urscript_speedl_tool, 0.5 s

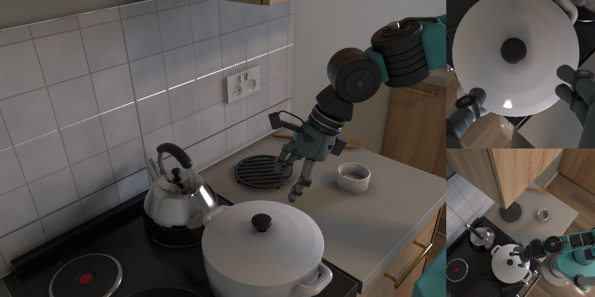R 103 440 621, -41 91 1, 0 -1 100, 66, tips 0 -41 122, 19 39 123, 0 39 123, -19 85 110. Camera 693, -3 50 86, 100 5 0

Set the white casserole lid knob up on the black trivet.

speedl(in_tool([0.006, -0.009, 0.007, 0.00, -0.03, 0.01]), a=5)
rq_move(96)
set_thumb([0.000, 0.000, 0.000])
set_index([0.000, 0.000, 0.000])
set_middle([0.000, 0.000, 0.000])
set_ring([0.000, 0.000, 0.000])
